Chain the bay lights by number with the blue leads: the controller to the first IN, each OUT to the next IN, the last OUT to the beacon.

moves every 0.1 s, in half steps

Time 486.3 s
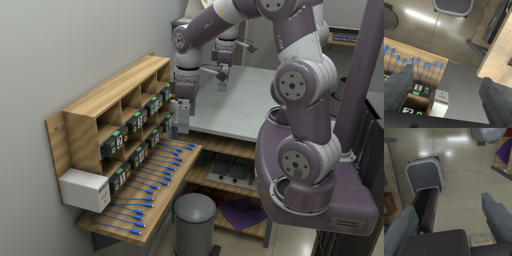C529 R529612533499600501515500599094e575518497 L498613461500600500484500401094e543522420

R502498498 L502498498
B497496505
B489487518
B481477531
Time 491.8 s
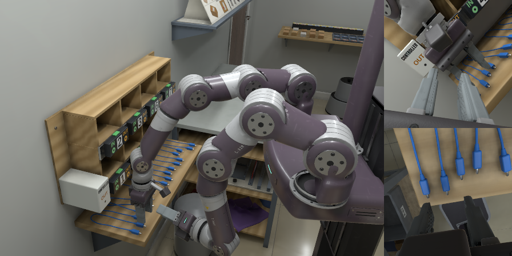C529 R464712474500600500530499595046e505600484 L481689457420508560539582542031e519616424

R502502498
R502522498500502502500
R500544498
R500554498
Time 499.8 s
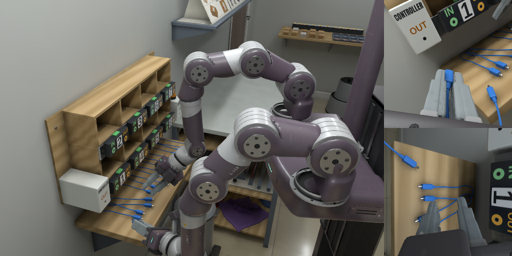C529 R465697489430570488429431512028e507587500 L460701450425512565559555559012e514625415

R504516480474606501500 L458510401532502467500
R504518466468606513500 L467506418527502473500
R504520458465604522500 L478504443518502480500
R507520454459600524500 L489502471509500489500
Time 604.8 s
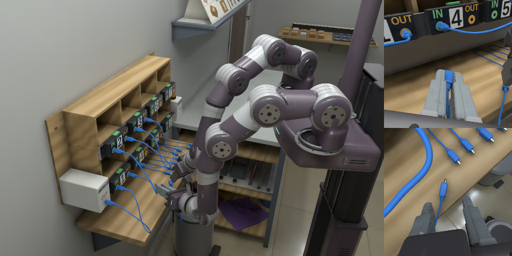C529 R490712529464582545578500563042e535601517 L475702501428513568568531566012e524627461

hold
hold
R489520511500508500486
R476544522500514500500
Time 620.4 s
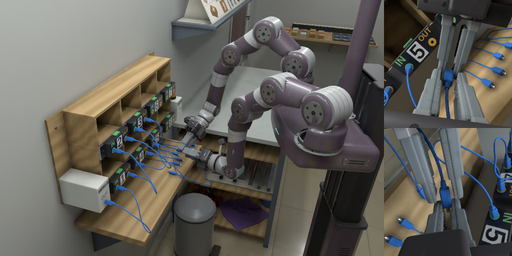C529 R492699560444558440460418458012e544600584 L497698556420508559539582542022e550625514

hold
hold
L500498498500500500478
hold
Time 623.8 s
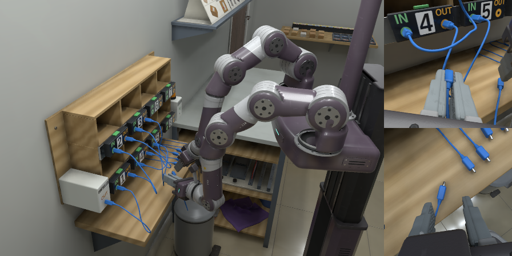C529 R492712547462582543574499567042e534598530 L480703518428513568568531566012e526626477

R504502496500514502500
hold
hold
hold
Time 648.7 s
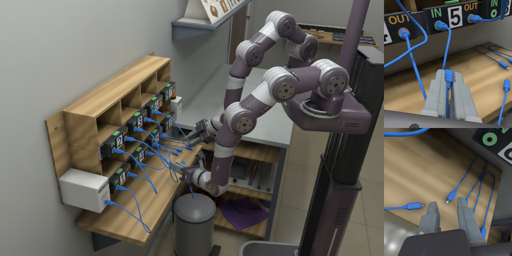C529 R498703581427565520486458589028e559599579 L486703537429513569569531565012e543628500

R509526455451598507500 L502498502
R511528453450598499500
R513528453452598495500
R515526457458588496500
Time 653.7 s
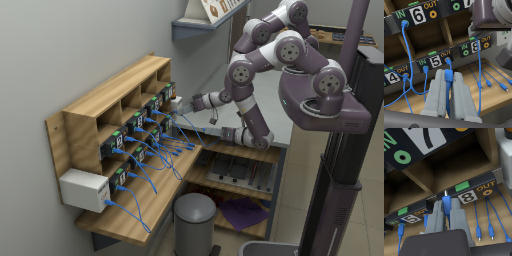C529 R488666591412546515532533589012e566577591 L518666551414516549550546573012e545593529

R497404492471484493500e559422549 L486418555489480511500e578408613
R497426492471484487500 L456436552489478511500
R501450492472484483500 L431456545489478509500
R499474490472484481500 L410476537489480507500
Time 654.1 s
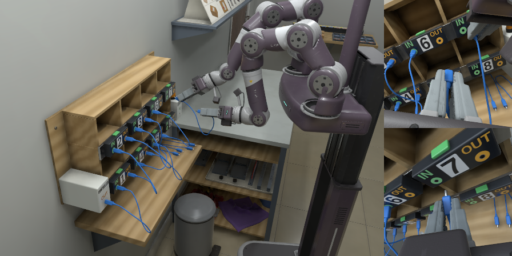C529 R489651589416554494526549583012e576563600 L510653562407513535536556575012e556577547

R495492491474484481500 L400492532489480507500
R495496491474486483500 L402498530491484505500
R501498492475488485500 L412498529496490502500
R505498492479490490500 L437496521498496500500
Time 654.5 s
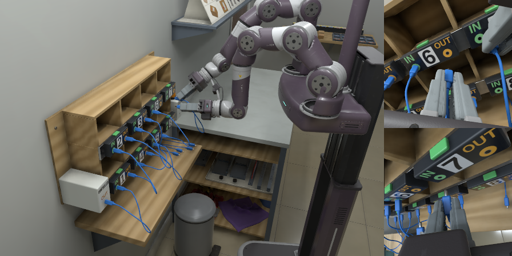C529 R488651588426562475525561576012e573560605 L489652569403511523525561575012e554578550

R507496495487492495500 L462496514
R505496494494496497500 L483496506
hold
hold
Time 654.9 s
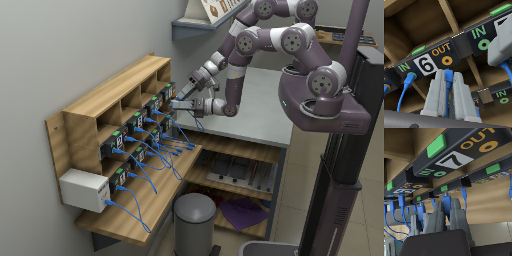C529 R489651587429562468524564572012e571558606 L484652571403511523525562575012e553578550

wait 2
R502498500
R502498498 L502498498
L502498496
hold
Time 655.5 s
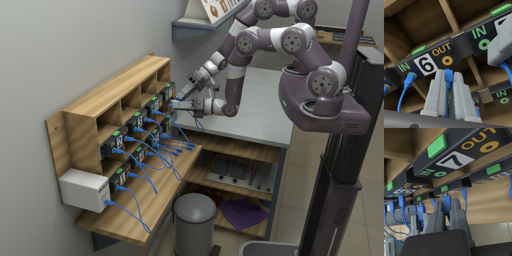C529 R488651587428562469524564573012e571558606 L484652570403511523525561575012e553578549

hold
hold
R490498499 L490498501
R478498502 L477498504
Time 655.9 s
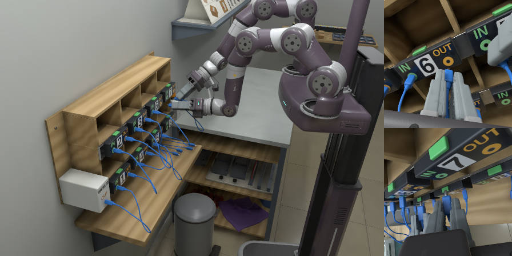C529 R487651587429562468524564573012e570559606 L482652570403511523525561575012e552578549

R474498503 L469498507
R474496503 L471498507
R477496504 L477498506
R481498506 L483498504
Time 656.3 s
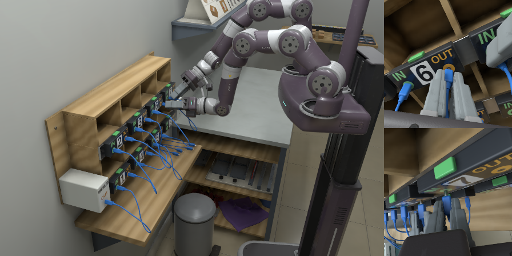C529 R481650588429563469524564573012e566560607 L476652572403511523525561575012e550579549

R483498506 L483498504
R477498506 L477498508
R471498507 L471498509
R467498509500500502500 L467498511
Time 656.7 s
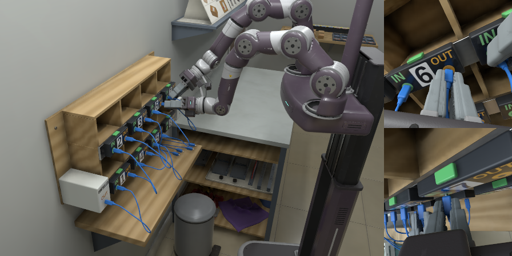C529 R480650589430563468525564573012e563561608 L475652572403512523525562575012e550580548

R467500509
L471498509
hold
hold
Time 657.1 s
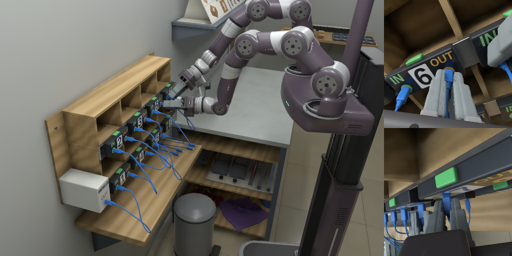C529 R479650589430563467524564573012e562561608 L474652573403512523525562575012e549581548

R469500509 L471498509
R467500509 L469498511
R465500510 L465498510
L467498511
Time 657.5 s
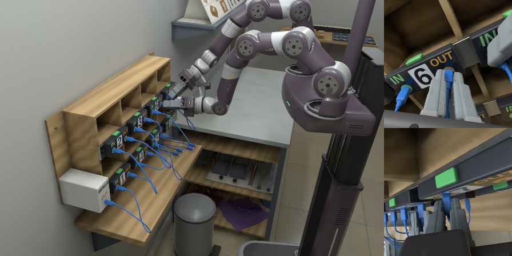C529 R479650589430564467524564573012e561561608 L474652573403512523525562575012e549581548

R481500504 L483498504
R500500498 L500498498
R504500496 L504498496
hold
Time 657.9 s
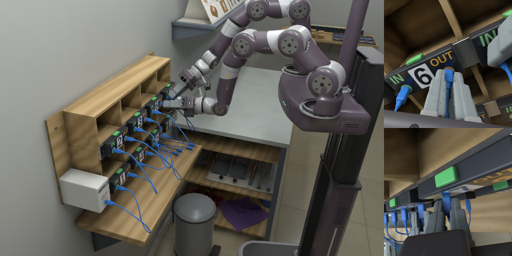C529 R479650589429563468524565573012e564560608 L474652573403511523525561575012e550580548

hold
L502498498
hold
hold
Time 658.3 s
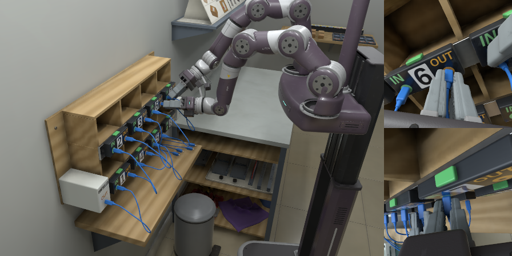C529 R479650589429562468524564573012e564560607 L474652573403511523525561575012e550580548

R502498498500500500514 L504498498500500500518
hold
hold
hold
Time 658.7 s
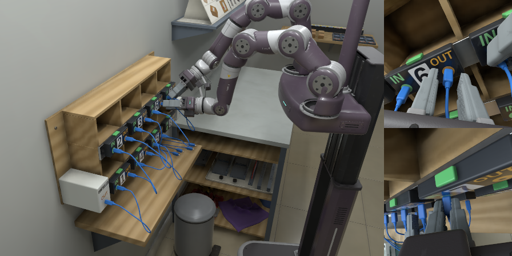C529 R479650589429562468524564573012e564560607 L475652573403511523525562575030e550580548

hold
hold
hold
hold
R506496501 L513496495
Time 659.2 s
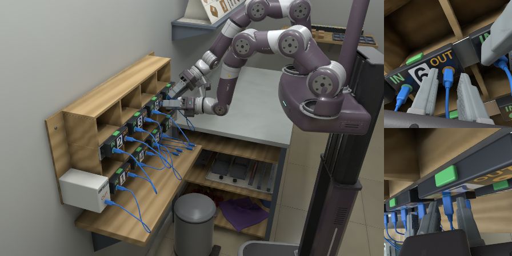C529 R480650589429562468524564573026e564560607 L475652573403511523525561575030e550580548

R514490503 L527494493
R525478509502502500508 L556490488500502502500
R540468516 L589486479498504504500
R550476523502502502500 L611486474496508504500
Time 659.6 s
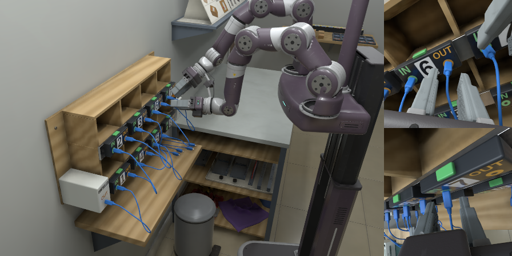C529 R484647591428563469524564573034e569556608 L486651570404511524526562574030e554576549

R548498525504502502500e533496510 L620488469493512505500e514492501
R542536525504502500500e516506504 L618498470491516507500e518508504
R532574522504502500500 L613514474491516507500
R526602521506502501500 L592536486491518507500
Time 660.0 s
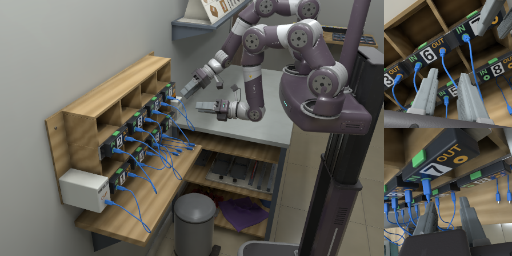C529 R493654597427562472525562574034e571559611 L511650564406509533531568567030e558577550

R524610523512506501500 L564560503489518509500
R524614523523510496500 L538576518489518509500
R520616520531512489500 L519582526489518507500
R519618514533510473500 L509582531489520507500
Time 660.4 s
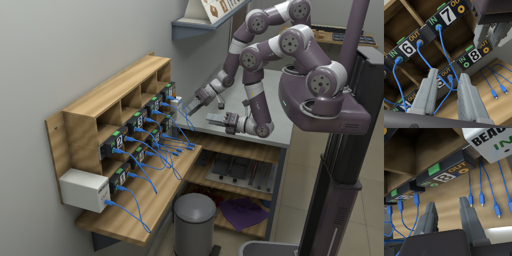C529 R497678602428568485531550581034e567576609 L520665567411507545535574557030e558595552

R517620508527506455500 L503584532489520507500
R514604500517502450500 L501572526491516505500
R511574493508498459500 L502552518494512501500
R509548491503496470500 L504536515496510502500
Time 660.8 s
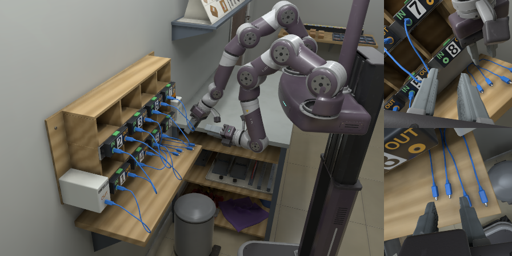C529 R499700602453588497544527586034e558588605 L520681573416507554537579548030e557610550

R509540493503496474500 L505530513496508502500e507524487
R507540493503498474500 L503530512496508502500e507524489
R503532492503498476500 L503522508496506502500
R501520490500498482500 L502514504
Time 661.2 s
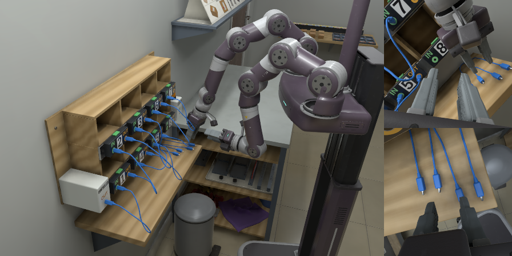C529 R500709601470595498546516587034e546591603 L520687576419507558538581544030e558615548

R497508492501498486500 L500506502
R497504492501500486500 L502504502500502500500
R503504488500500486500 L504504502
R505506487497498488500 L504504500498502500500
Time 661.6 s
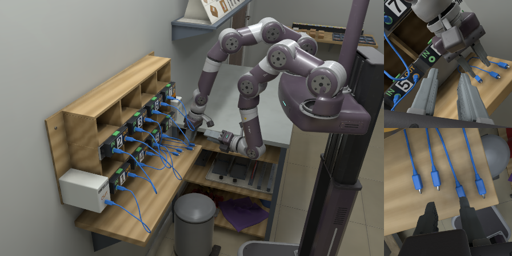C529 R500712599481598499548510587034e541592602 L520689576420507559539581543030e558617548

R503506488499498488500 L502504500
R501506490501500486500e479510492 L500506502
R499506490501500486500 L502506502500502502500
R503504488502500484500
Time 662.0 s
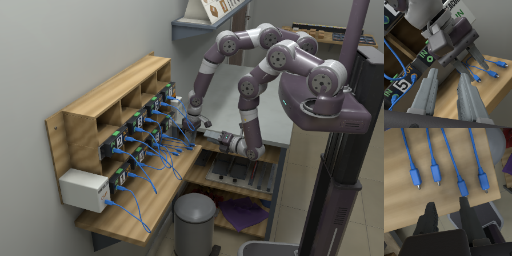C529 R501714597492600499548505588034e538595600 L520690577420507560539582542030e559618548

R501498486502500482500e489518491
R501496488501500488500e489510493
L502498500
hold
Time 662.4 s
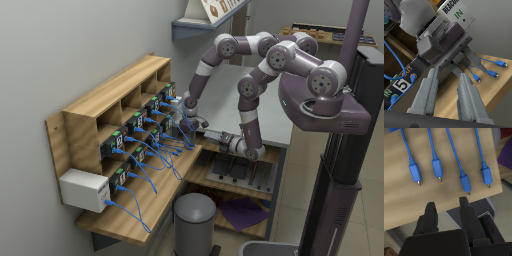C529 R501714595500600500548500588034e536597599 L520690577420507560539582542030e558618548

hold
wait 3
R500498498
hold
hold
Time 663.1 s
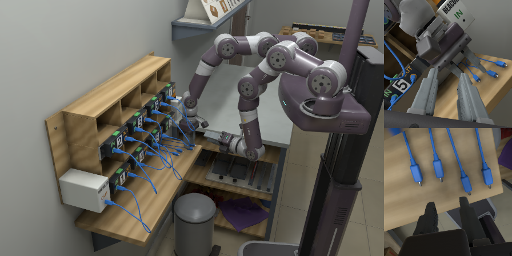C529 R500714595500600500548500588034e536597599 L520690577420507560539582542030e558618548

hold
R487520505500500500487
R475542507500498500500
R473550509
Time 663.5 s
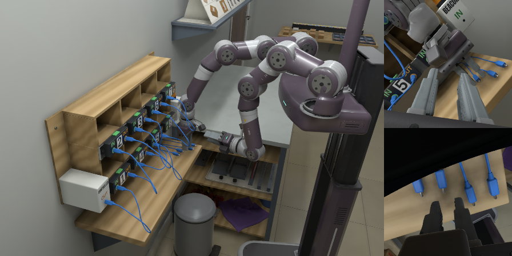C529 R497720596501600500547500588021e537603599 L520690577420507560539582542030e558618548

R473546507
R481532504
R492516503
R498504502
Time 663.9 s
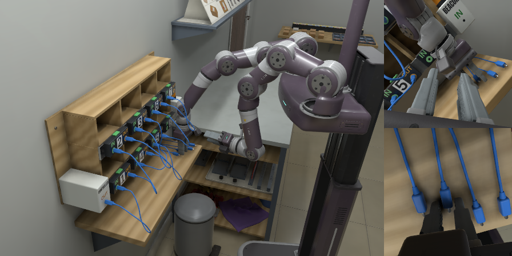C529 R493725597500600500547500588021e538615601 L520690577420507560539582542030e558618548

R502502500500500502479
hold
hold
hold
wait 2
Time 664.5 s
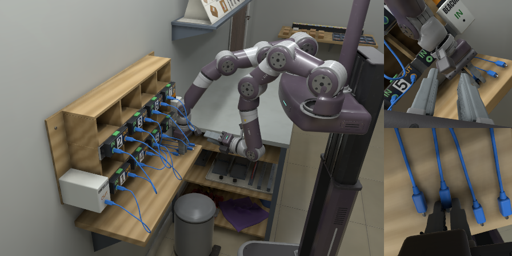C529 R493725596500600500547501588012e538615601 L520690577420507560539582542030e558618548

R506492499
R514480498500498500500
R523458494499486506500
R533440491500468516500
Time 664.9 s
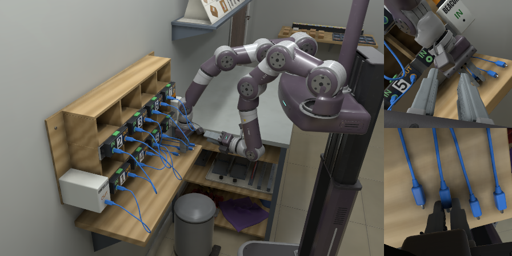C529 R495721596498600499543502590012e537607600 L520690577420507560539582542030e558618548

R531438495505442531500 L504498498
R522448500508418541500 L504498498500500498500
R512460503513406550500
R506468505518404554500
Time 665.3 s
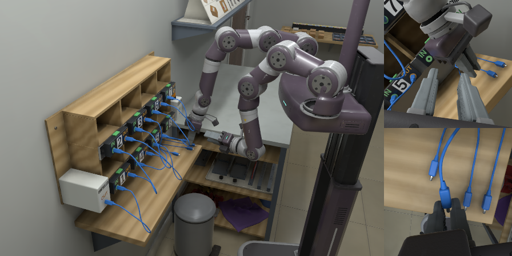C529 R500710596470595496489501599012e537589600 L520690577420508560540582542030e558618548

R502470504522404559500
R502470502522406561500
R506470501523408553500 L502500504
R510472501527412545500 L501502512
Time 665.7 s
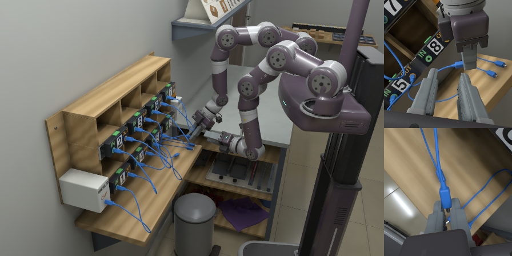C529 R501704597442579479434469568012e538590609 L520690577420508560540582542030e559618548

R512474501530414539500 L500506522
R514476501532414538500 L499508530
R510480499532416540500 L498510534498500500500
R506486497532420544500 L500510536
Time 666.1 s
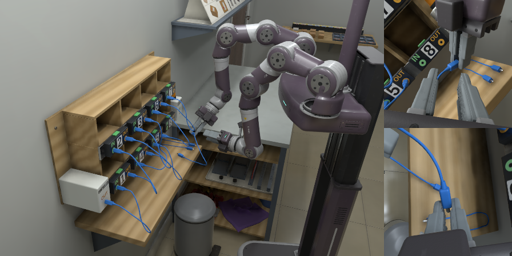C529 R503699597440568459423437509012e539591621 L520692583420508560540582542030e561619553

R505492494529426547500 L498510536
R505494494527432547500 L499510532
R503496494520450538500 L499506524
R502496496513468526500 L502504514
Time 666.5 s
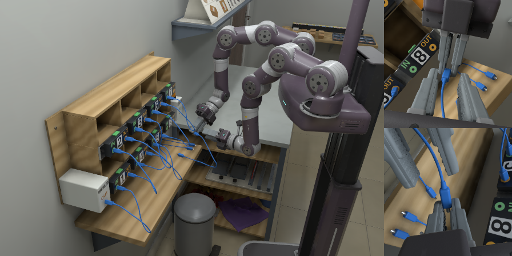C529 R504698597443559443453420463012e541596629 L519695591420508560540582541030e564621557

R502496496507484513500
hold
hold
hold
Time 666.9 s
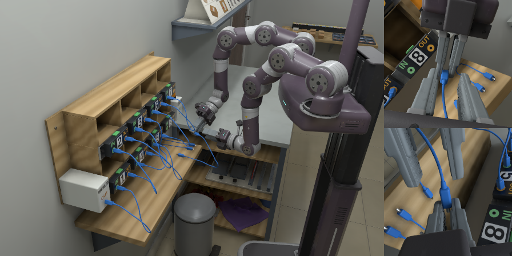C529 R504698596444558440461418458012e542596630 L519695591420509560540582541030e565621558

hold
hold
hold
R502498496
hold
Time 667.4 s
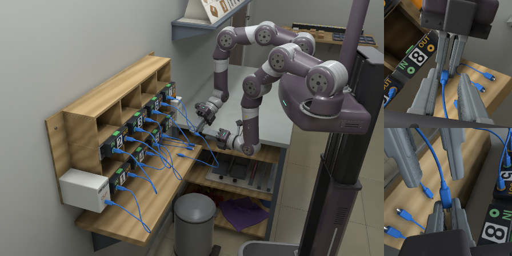C529 R504698596444558441461418458012e541596630 L519695592420509560540582541030e565621558

hold
hold
L484504502502498500500
L465508506502498500492
L457510507
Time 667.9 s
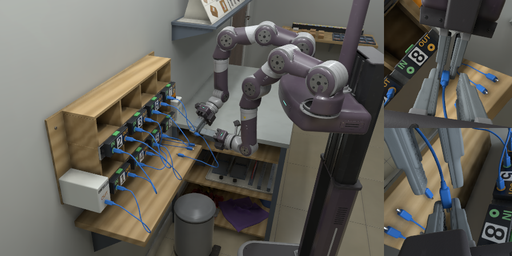C529 R504698596444558441461418458012e541596630 L515696592420508559539582542022e563623557

L461510506
L476506501
L492500501
hold
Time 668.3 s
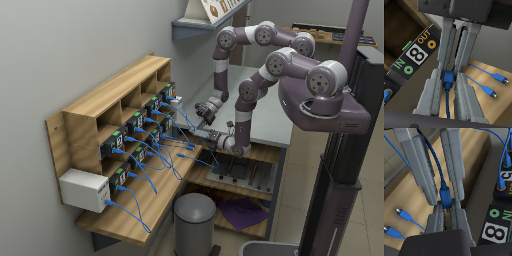C529 R504698596444558441461418458012e541596630 L509698594420508559539582542022e561624555

hold
L502498498502500500478
hold
hold
